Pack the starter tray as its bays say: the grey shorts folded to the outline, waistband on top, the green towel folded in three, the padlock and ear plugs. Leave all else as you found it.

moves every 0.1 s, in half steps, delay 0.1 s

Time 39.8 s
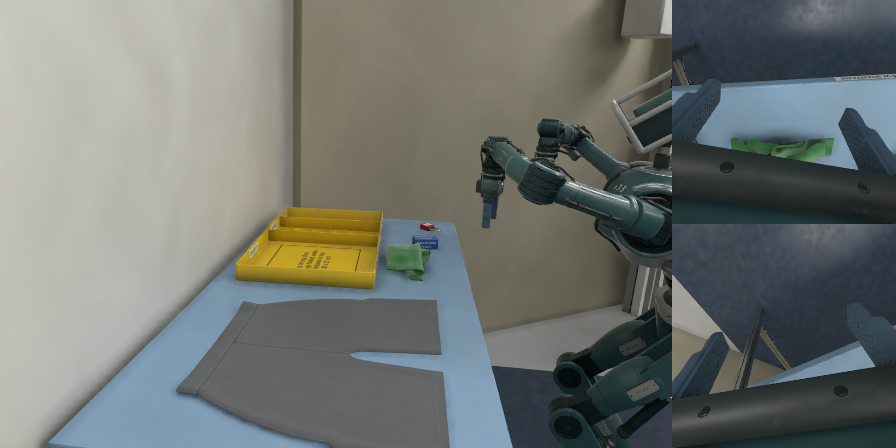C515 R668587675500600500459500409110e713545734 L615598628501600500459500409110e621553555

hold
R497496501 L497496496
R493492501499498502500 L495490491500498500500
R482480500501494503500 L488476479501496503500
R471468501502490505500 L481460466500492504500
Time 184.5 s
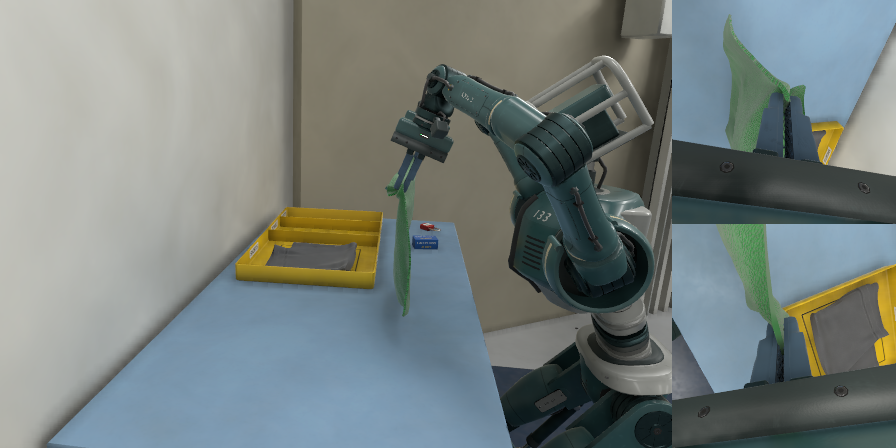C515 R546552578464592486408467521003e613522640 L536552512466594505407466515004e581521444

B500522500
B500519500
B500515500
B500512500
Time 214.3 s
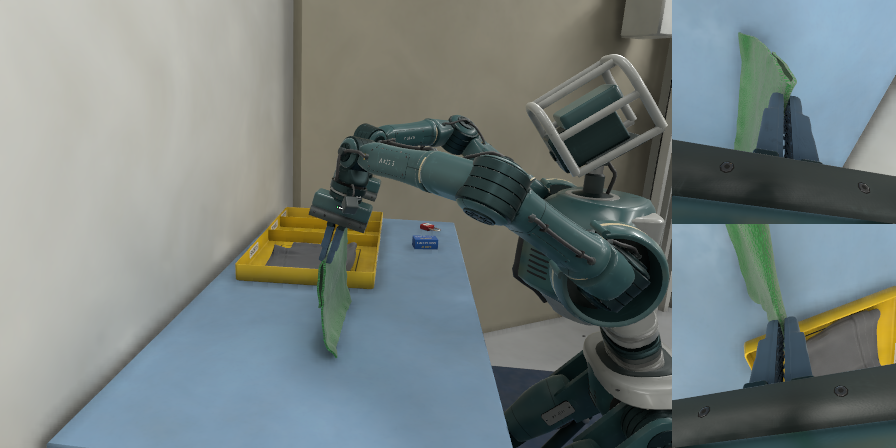C515 R507585569474596504405474515004e583532610 L499585500473596504405473514004e560536440

R463456507504500524500 L459456507505500522500
R459458507502500523500 L456458508505500522500
R458460504503500521500 L456460508503500521500
R458464504504500520500 L456462508503500521500e503490512
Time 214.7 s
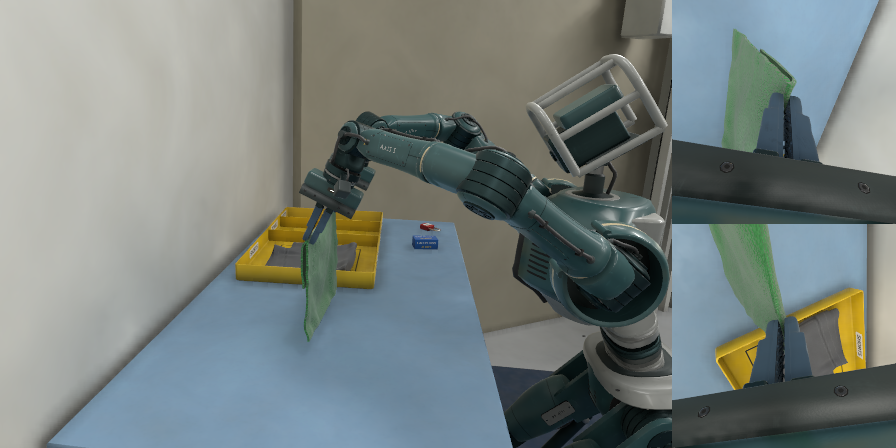C515 R499575570459591506410459514004e584530609 L490575502459591507410458513004e561534442

R462468506504500520500 L459468507502500519500e503490512
R466476506503500517500 L464474505503500517500
R473482505500500513500 L471482504502500514500
R481490502500500509500 L481490502
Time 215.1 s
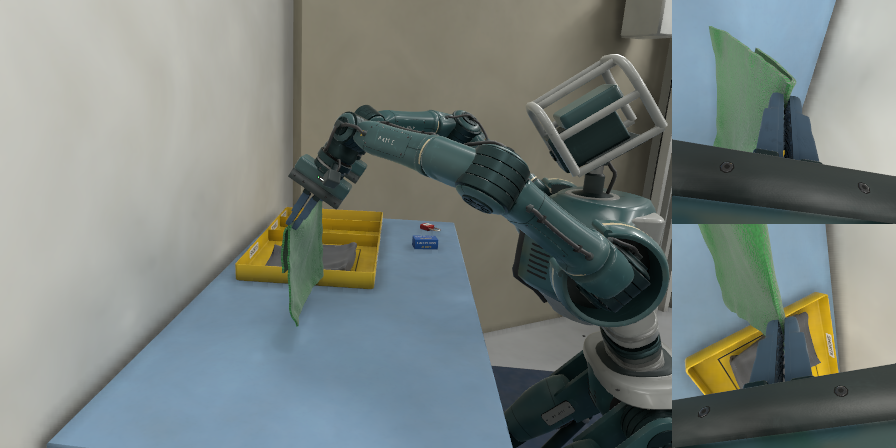C515 R492569571448585508416447513004e583529607 L482569503447585508416447513003e561532444

R488494501 L488494501500500504500
R496498500501500503500 L496498500501500503500
L500500500501500503500
L500500500
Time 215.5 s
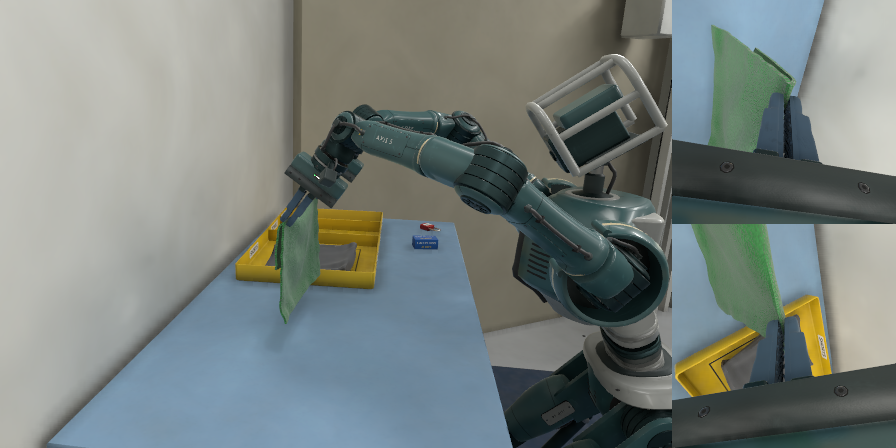C515 R489568571445583508418445512004e583530606 L480568503445583509418444513003e560533445

hold
hold
hold
hold
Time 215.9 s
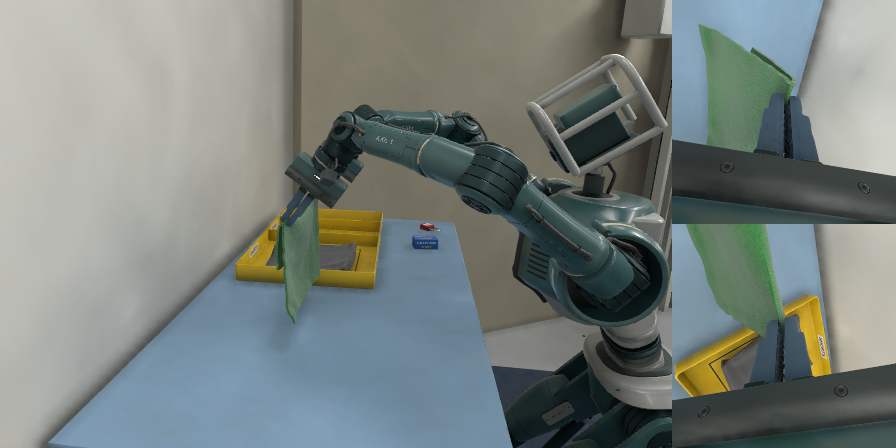C515 R490568571445583508418445512004e583529607 L480568503445583509418444512003e560533445

hold
hold
hold
hold
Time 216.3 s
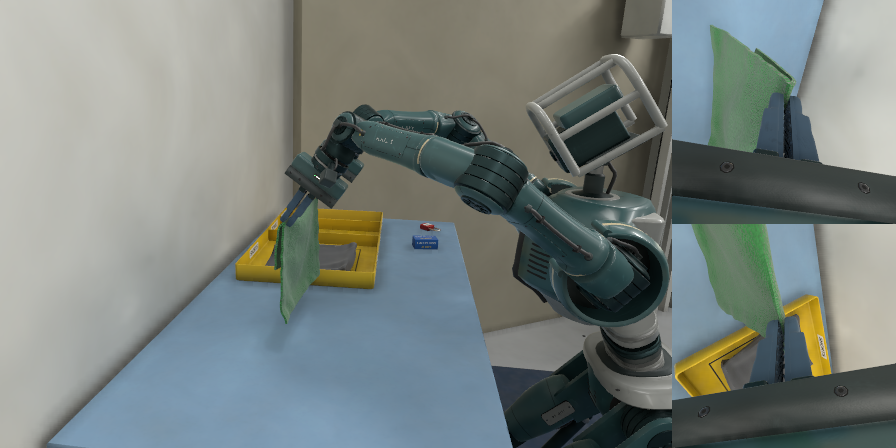C515 R490568571445583508418445512004e583529607 L480568503445583509418444512003e560533445

hold
hold
hold
hold
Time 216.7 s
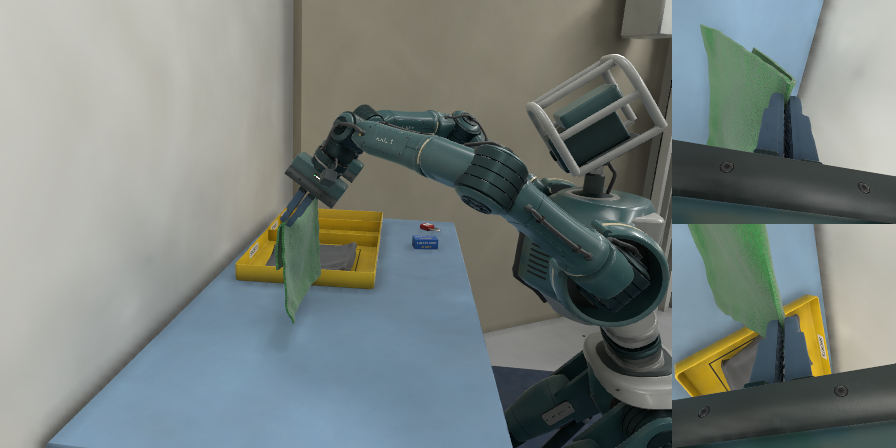C515 R490568571445583508418445512004e583529607 L480568503445583509418444512003e560533445

hold
hold
hold
hold
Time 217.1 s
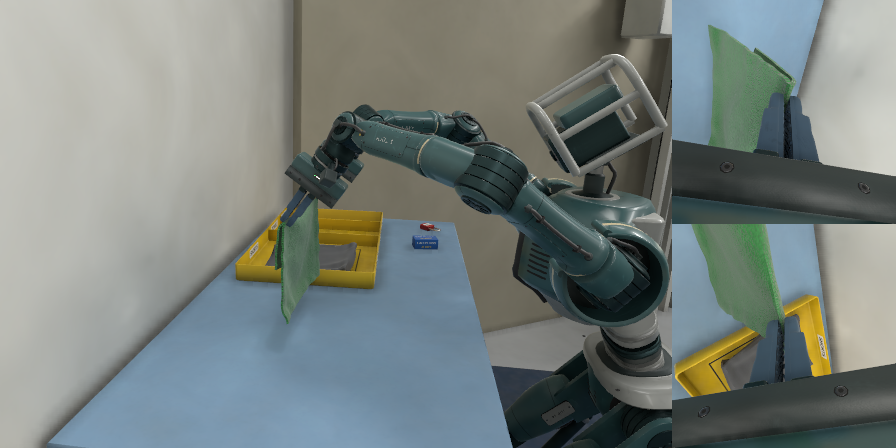C515 R490568571445583508418445512004e583529607 L480568503445583509418444512003e560533445

hold
hold
hold
hold
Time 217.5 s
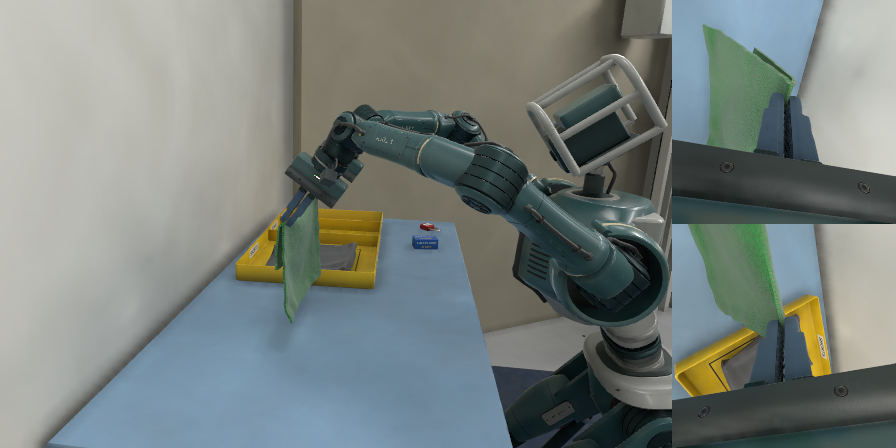C515 R490568571445583508418445512004e583529607 L480568503445583509418444512003e560533445

hold
hold
hold
hold
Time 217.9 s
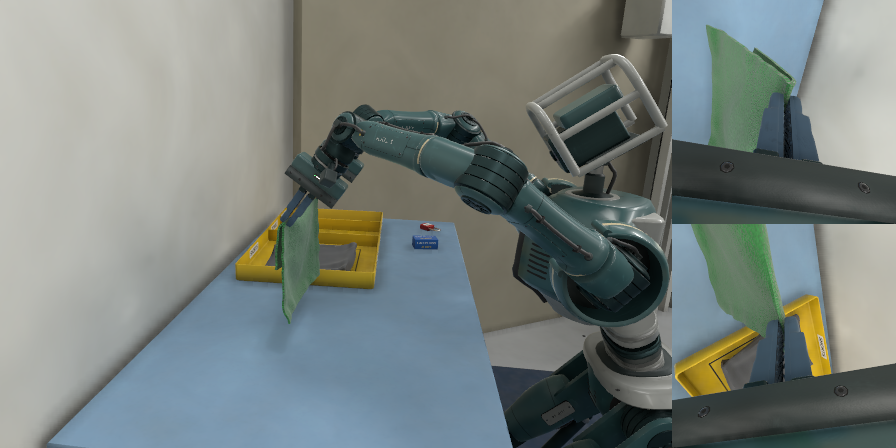C515 R490568571445583508418445512004e583529607 L480568503445583509418444512003e560533445

hold
hold
hold
hold
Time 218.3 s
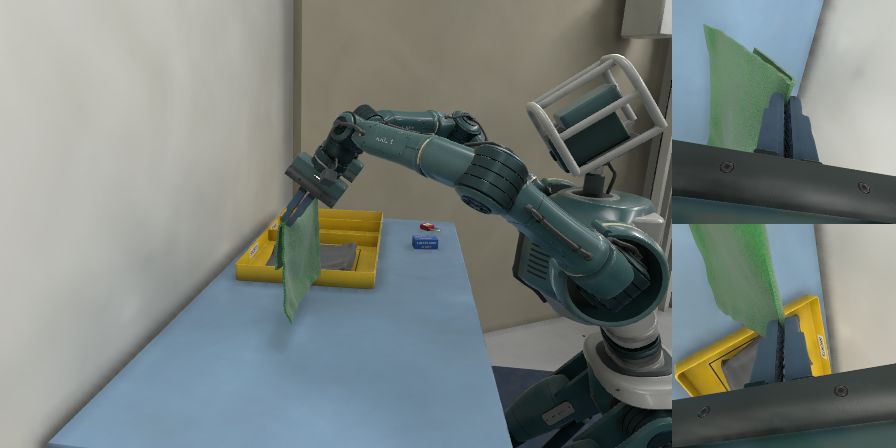C515 R490568571445583508418445512004e583529607 L480568503445583509418444512003e560533445

hold
hold
hold
R500502500 L500502500
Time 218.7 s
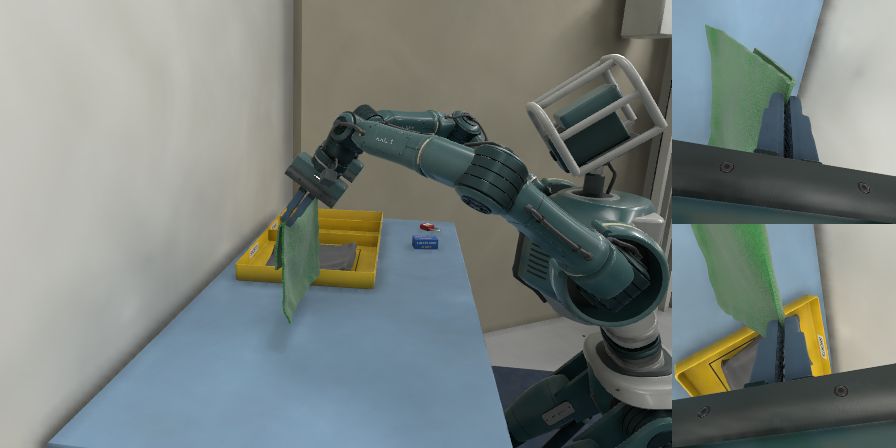C515 R490568571445583508418445512004e583529607 L480568503445583509418444512003e560533445

R500504500 L502504501500500500500
R502510501 L502512501
R504516500 L503518499
R507524499499500497500 L504524500499500497500
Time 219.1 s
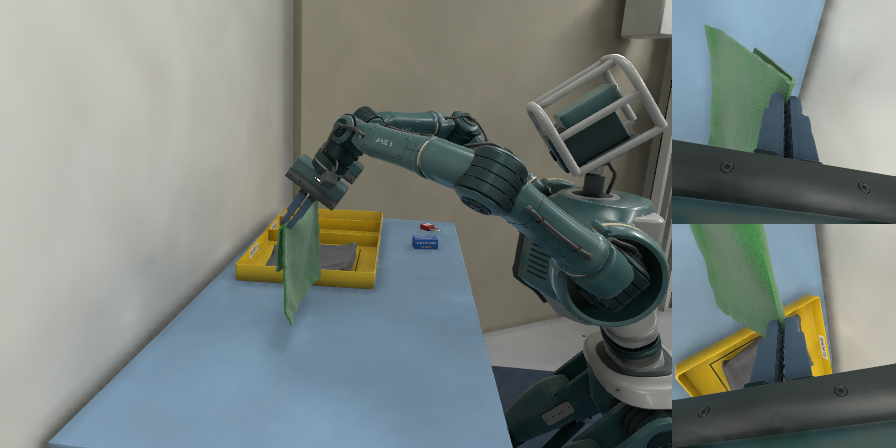C515 R490570571445583509418445512004e583530607 L480570503445583509418444512003e560533444

R510528498 L509526500
R512532497499502497500e505500504 L512530499499500497500
R517532497499500497500e506498505 L514534498499500497500
R525532494500500496500 L521534497498500495500
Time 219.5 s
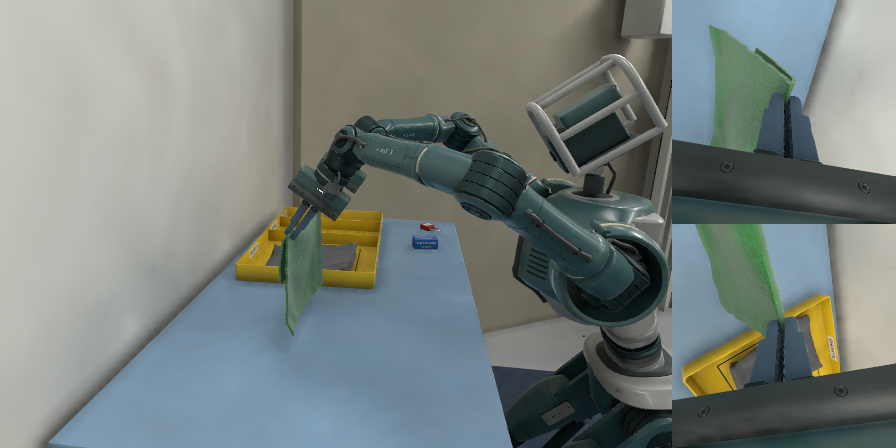C515 R492576571447584508417446513004e583530608 L482576503447584508417446513003e560534443

R530532497499500493500 L529532499499500493500e505498489
R537528496499500493500 L537530496500500491500e508496484
R543526494500500491500 L544526492500500491500
R548526492500500491500 L546524491499500493500
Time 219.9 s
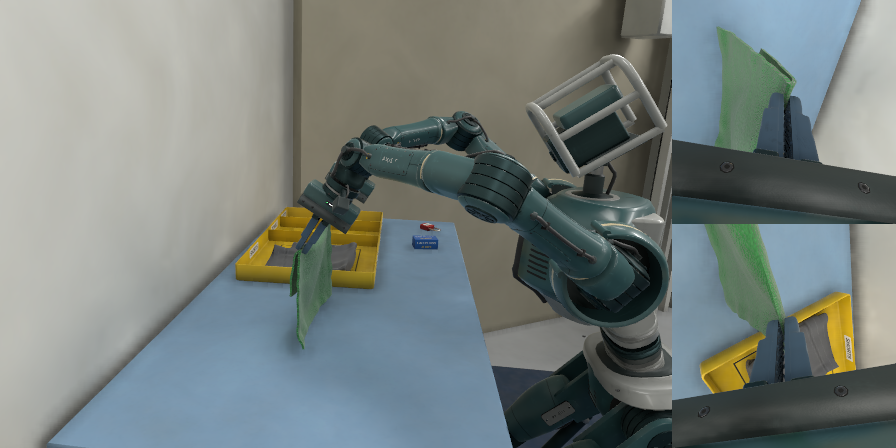C515 R499582570451587508414450513004e585530611 L489583503451587508414451513003e561535440

R550526493498500490500 L548524492499500493500
R547526494497500492500 L548526492497500492500
R545528493499500493500 L545528493498500490500
R543530494499500493500 L541530493e510500485
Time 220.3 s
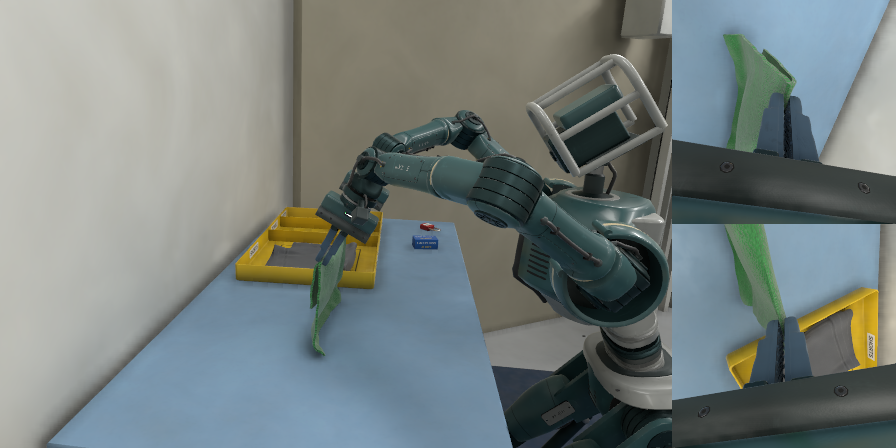C515 R509588568456590506412455514004e588529614 L499588501456589506412455514003e563535435

R540530495499500493500 L541532493499500493500e510498485
R540532495499500493500 L541532493499500493500
R540532495499500493500 L538532494499500493500
R538534494499500493500 L538534494499500493500
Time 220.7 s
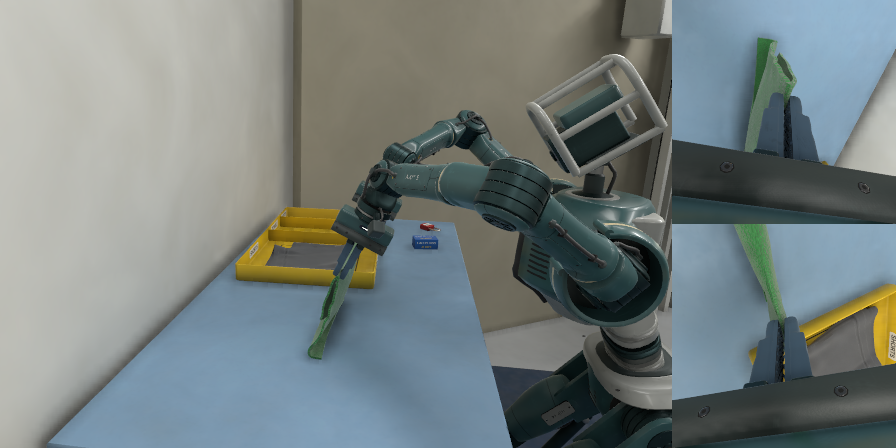C515 R518594567460591506410460514004e590530617 L508594499460591506410460514003e564535432

R538534494499500493500 L538534494
R538534494499500493500 L538534494498500495500
R538534494 L538534494499500493500
R538534494501500494500e504498502 L538534494499500493500e504502491
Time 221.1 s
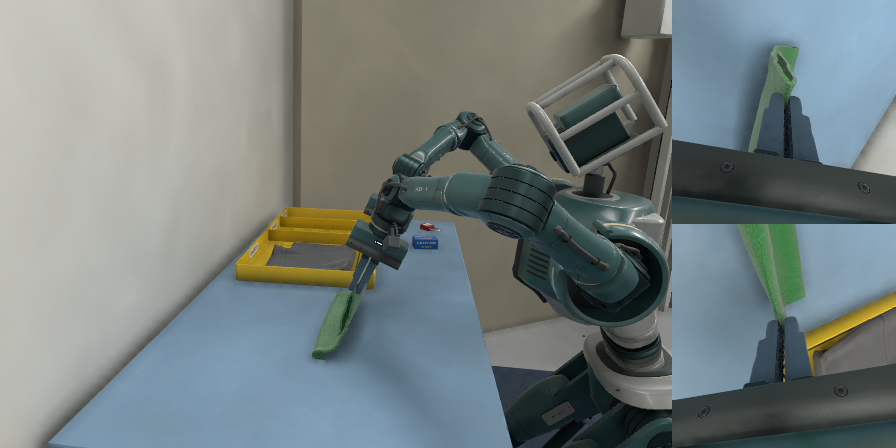C515 R526601565464593505408464514004e591530619 L516601498463593505408463514003e565537429

R538534494499500493500e503498499 L537534493499500493500
R538534494499500493500 L537534493499500493500
R538534494 L538536494
R538534494500500496500 L538536494500500496500
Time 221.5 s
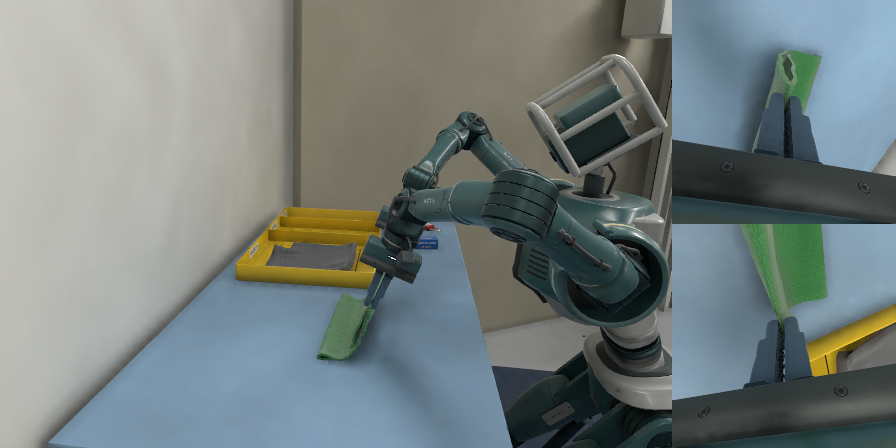C515 R534609564468595505407467514004e591530620 L524609497468595505407467514003e566538427

R537534496498500495500 L538534494499500493500
R537536496499500493500 L536534495
R536536495499500493500 L536536495498500495500
R537536493 L537536493500500496500e499504497
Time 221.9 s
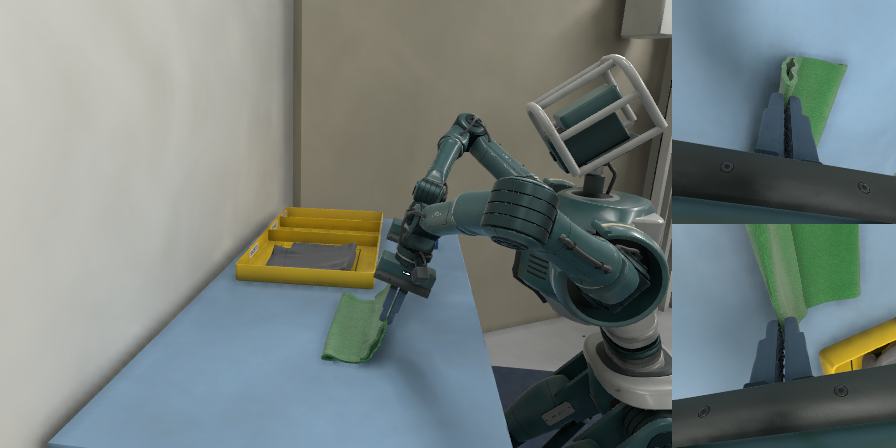C515 R542616563471596505405471514004e591532620 L532616496471596504406470515003e565540425

R537536493500500496500 L537536493501500494500
R536536495500500496500 L536536495
R536536495498502495500 L534536494498500495500
R533532496 L533534496
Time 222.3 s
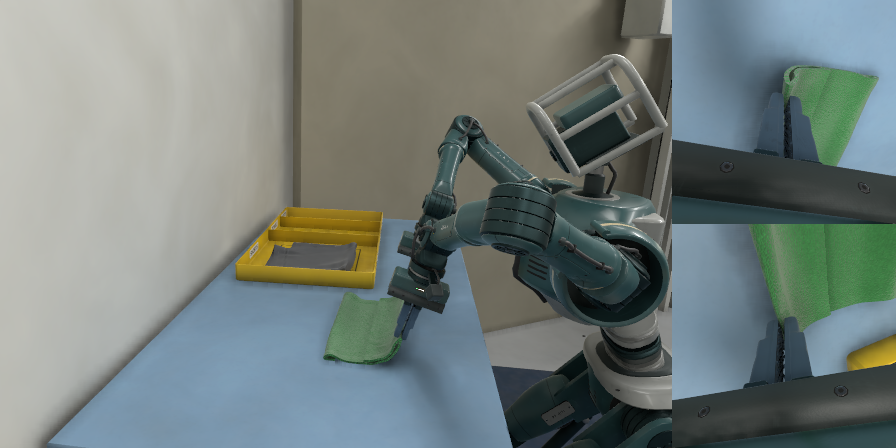C515 R550624562474596504405474515004e589533620 L540624495474596504405474514003e565542424

R529528496499500497500 L530530497499500497500
R524526496e492500489 L524526496
R521524497e492500489 L520522496499500497500e494518495
R517516497501500498500 L517518497e493522492
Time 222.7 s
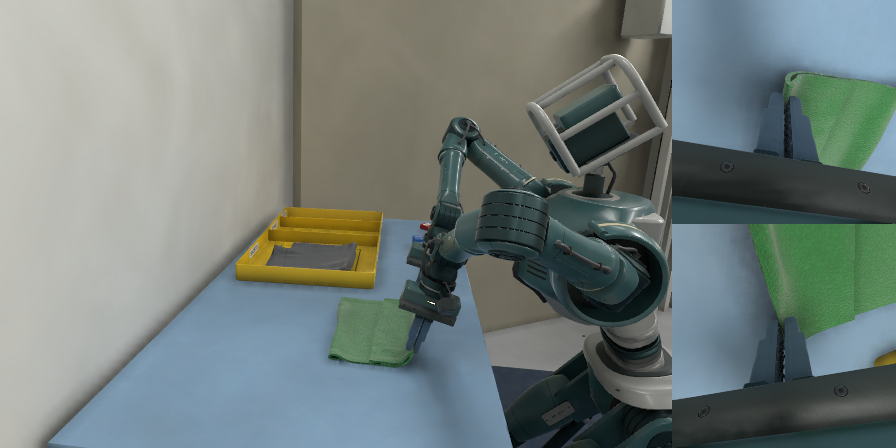C515 R556630561475597504404475515004e587534619 L545630494475597504404475515003e563544425

R514514498 L514514498501500498500e495522493
R509510500 L509508500e496512498
R504506500 L504506500
R503502499
